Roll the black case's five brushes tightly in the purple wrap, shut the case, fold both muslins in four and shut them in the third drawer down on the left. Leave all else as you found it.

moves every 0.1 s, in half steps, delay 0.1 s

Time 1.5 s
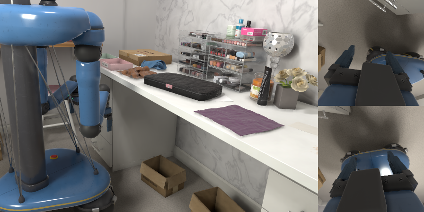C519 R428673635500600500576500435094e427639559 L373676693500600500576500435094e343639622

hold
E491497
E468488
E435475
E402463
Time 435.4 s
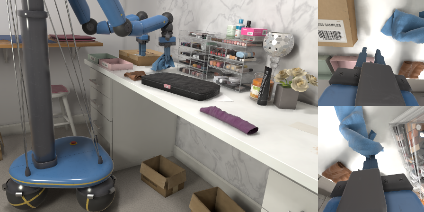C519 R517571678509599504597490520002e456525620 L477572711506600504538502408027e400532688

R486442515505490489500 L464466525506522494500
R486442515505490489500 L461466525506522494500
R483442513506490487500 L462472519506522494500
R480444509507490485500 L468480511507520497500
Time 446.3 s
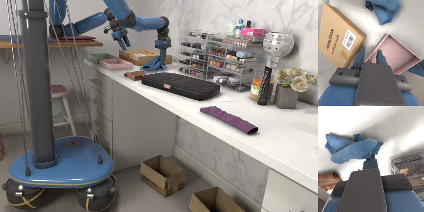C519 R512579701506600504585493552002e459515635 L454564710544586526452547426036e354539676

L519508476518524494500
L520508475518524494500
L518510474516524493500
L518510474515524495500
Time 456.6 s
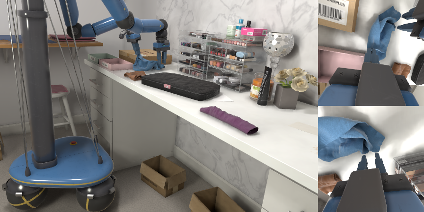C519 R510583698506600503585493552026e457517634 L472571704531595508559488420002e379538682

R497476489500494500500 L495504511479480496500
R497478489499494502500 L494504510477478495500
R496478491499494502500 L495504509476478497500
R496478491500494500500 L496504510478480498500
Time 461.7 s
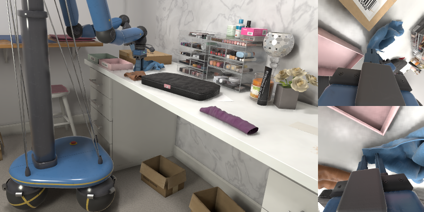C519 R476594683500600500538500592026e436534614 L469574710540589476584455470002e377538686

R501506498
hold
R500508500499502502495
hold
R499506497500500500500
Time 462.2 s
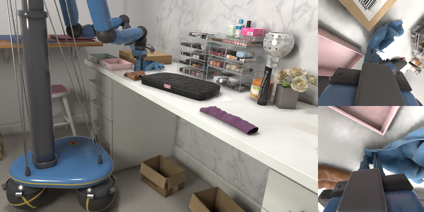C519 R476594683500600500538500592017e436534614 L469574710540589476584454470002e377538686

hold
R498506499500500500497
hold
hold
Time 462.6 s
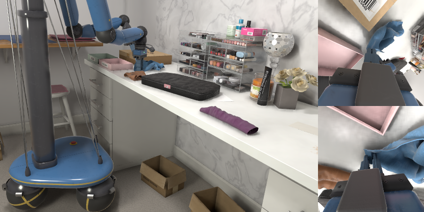C519 R476594683500600500538500592014e436534614 L469574710540589476584454470002e377538686

R501506498
R501508498500500500496
hold
R498506499499500502497
hold
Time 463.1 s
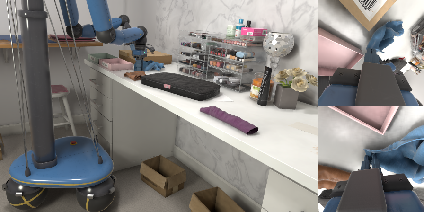C519 R476594683500600501538499592011e436534614 L469574710540589476584454470002e377538686

R501506498500500500497
hold
hold
hold
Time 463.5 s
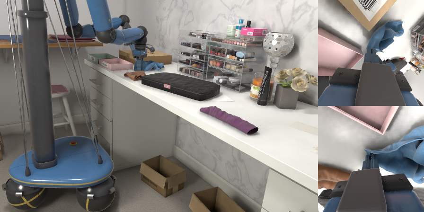C519 R476594683500600501538499592005e436534614 L469574710540589476584454470002e377538686

hold
R498508499498500499505
hold
R499506497
hold
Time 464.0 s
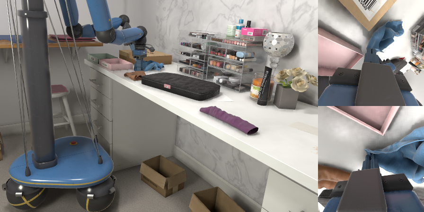C519 R476594683501600500538499592005e436534614 L469574710540589476584454470002e377538686

hold
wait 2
R506490494501508498500 L503494499500488504500
R515476491505516496500 L505488499501476510500
R521466489506518494505 L505486499503472511500
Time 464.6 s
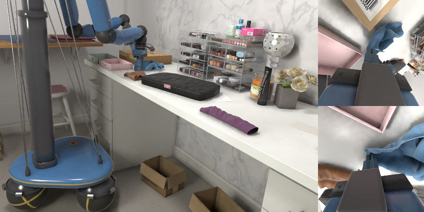C519 R477593682502600501542498591003e436534613 L469573710539590478587457476002e377538686

R519462488504516493500 L504486498504472509500
R517462487504516493500 L502486497504472509500
R518464490506518494500 L503486499503474511500
R517464492507514493500 L504482500503478507500
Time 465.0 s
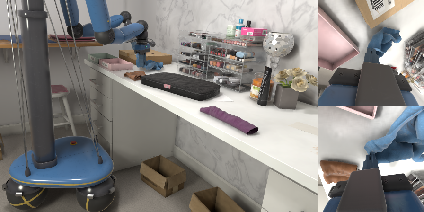C519 R481584680507600505553492584003e435535610 L470570709535593489593464495002e379538685

R515464495507512493500 L504476500503482499500
R515464495507512493500 L505474499502484497500
R515464495507510493500 L504474500502484497500
R513464494507510493500 L504474500502484497500
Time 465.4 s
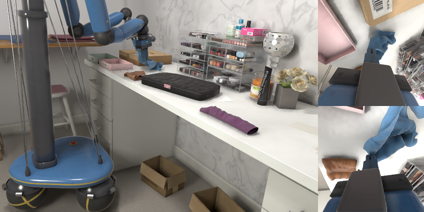C519 R485576678513599510560484578003e434536608 L471565710536593495593464507002e380538685

R515464495507510493500 L505474499502484497500
R515464495507510493500 L505474499501484498500
R515462495507510493500 L506474501501484498500
R515462495507512493500 L506474501502484497500
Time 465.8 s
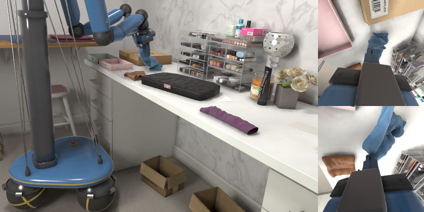C519 R488568677520597514565477572003e434536606 L472559710538592501591462518002e381538684

R513464494507512493500 L504474500504484498500
R513464494507510493500 L504474500504484498500
R516464493509510494500 L504474500502484497500
R516464493509510494500 L504474500502484497500
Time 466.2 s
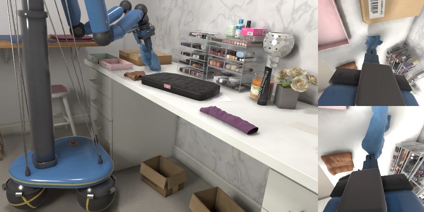C519 R491560676526595518569469565003e434536606 L474554710540591508587460528002e383537684

R513464494507510493500 L504474500504484498500
R511462497507510493500 L505470503504486498500
R512458500507508493500 L505464503505490496500
R512456500507506493500 L506462506506492494500
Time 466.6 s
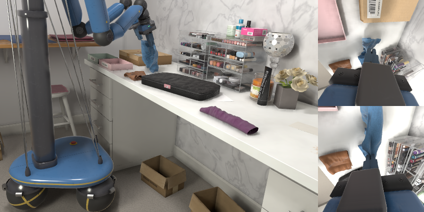C519 R494551675533592522572461558003e434536606 L475547710541590514582457537002e385537684

R512458500508506491500 L506462506507494493500
R511458502508506491500 L506464506505494491500
R509456501507506493500 L506462506504492493500
R510456499505506491500 L506462506506492494500
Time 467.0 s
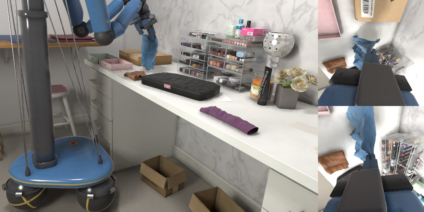C519 R496542676539588526572453552003e435536607 L476539711545587519578451539002e387536684

R512456500505506491500 L507462504507492493500
R511456502507506493500 L506462506507492493500
R512456500508506491500 L504462505506494494500
R512456500508506491500 L504462505506494494500
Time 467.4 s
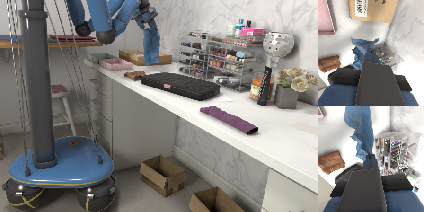C519 R498532676545584529571447546003e437535610 L478531711549584525573445541002e391535684

R510460499507504493500 L506466506506492494500
R507476500 L501480505
R503492499501502498500 L498492503503498499500
R501498498
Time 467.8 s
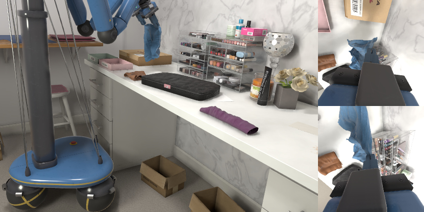C519 R500526677549581532569442542003e438534612 L479525712551581529569442542002e394534684

R501500498498502499500
hold
hold
hold
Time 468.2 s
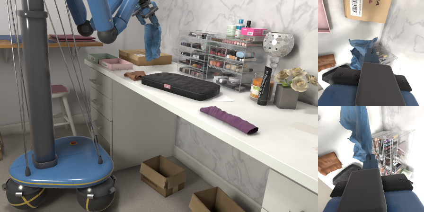C519 R500525677549581531569441542003e438534612 L479524712551581530569441542002e394534684

hold
hold
hold
hold
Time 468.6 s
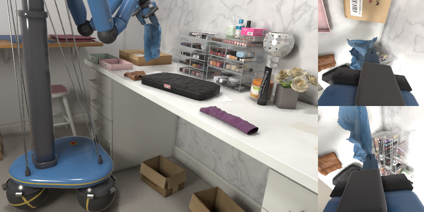C519 R500525677549581531570441542003e438534612 L479525712551581530569441542002e394534684

hold
hold
hold
hold
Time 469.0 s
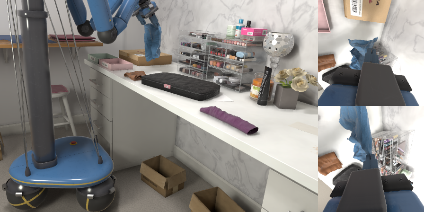C519 R500525677549581531570441542003e438534612 L479525712551581530569441542002e394534684

hold
hold
hold
hold
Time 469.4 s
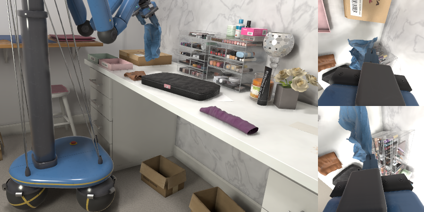C519 R500525677549581531570441542003e438534612 L479525712551581530569441542002e394534684

hold
hold
hold
hold
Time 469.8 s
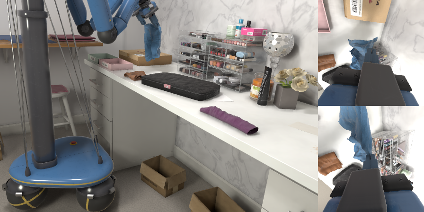C519 R500525677549581531570441542003e438534612 L479525712551581530569441542002e394534684

R496504484499500497500 L493506489503500499500
R491508469500500496500 L487510476504500498500
R487510464501502494500 L484512469505498496500
R487510464502502492500 L484512469505498496500
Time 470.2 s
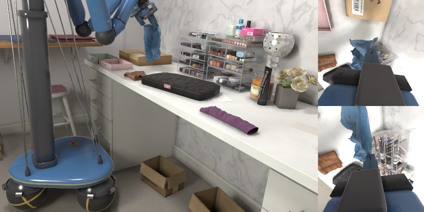C519 R499527673551580532568440541003e436535608 L477526708552580531568439542002e391535683

R489512465501500494500 L484514469505500496500
R489512465501500494500 L485514470505500496500
R489512465501502494500 L484512472505498496500
R489510465501502494500 L485512470505498496500
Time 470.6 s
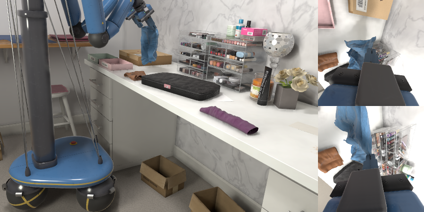C519 R495529665555577534565436540003e430538599 L474529701555577533565436540002e384537679

R489510465501500494500 L484514469505500496500
R489510465501500494500 L484512469505500496500
R489510465501502494500 L483512471505500496500
R489512468501502494500 L486514473
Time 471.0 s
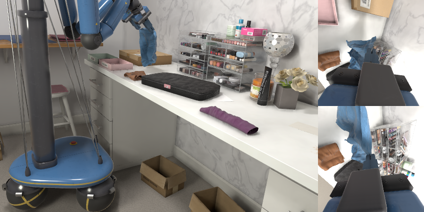C519 R493531658558574536563432538003e423539590 L472531693558573535563432538002e377539678

R495518481499500497500 L492520486502498501500
R503524495496500502500 L498526499500498504500
R506528501497502505500 L501530505499500506500
R506528501497502505500 L503530507497500505500
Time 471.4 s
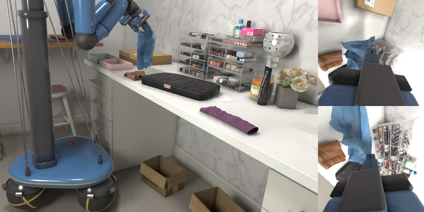C519 R492535655558574535563432539003e418539584 L470535690558574536563432538002e373539677

R507528500495500504500 L503528507497498505500
R507528500495500504500 L503526507499498506500
R511526505494502506500 L509528508498500508500
R516528508494502506500 L514528511498500508500
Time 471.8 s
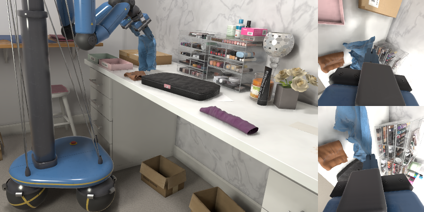C519 R493541656555577534565436540003e418539584 L472541691555577534565436540002e372539678

R520528510494500506500 L517528515498500508500
R520528510497500505500 L517530515498500508500
R520526510497500505500 L515528514499500506500
R518526509494500506500 L515528514497500505500
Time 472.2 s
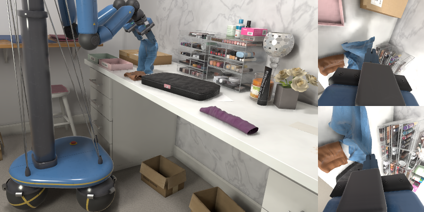C519 R497547659551580531568440542003e421539587 L476547694551580531569440542002e376539678

R521526508494502506500 L515528514496500507500
R521528508495502504500 L517528515498498508500
R522528511497500505500 L518528516499498506500
R522526511498500503500 L518526516500500504500
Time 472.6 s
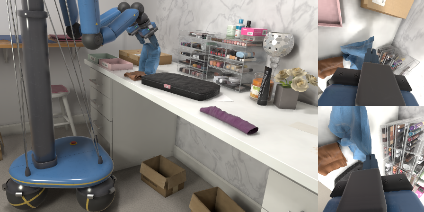C519 R501553661548583529571444543003e424539591 L480553696547583529571444543002e379538678

R522524511496500502500 L518524516500500504500
R522524511 L518524516500500504500
R524524510496502502500 L518526516498500503500
R524524510 L518526516498500503500
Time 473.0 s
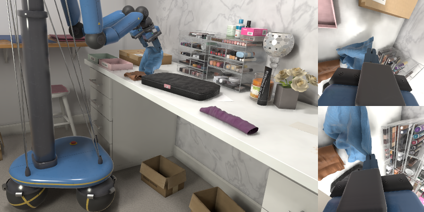C519 R506558664546584528572447544003e427539594 L485558699545585528572447544002e383537679

R523524512498500503500 L518526516500500504500
R522524511498500503500 L518526516500500504500
R522524511496500502500 L518526516500498504500
R523526509496500502500 L518524516500498504500
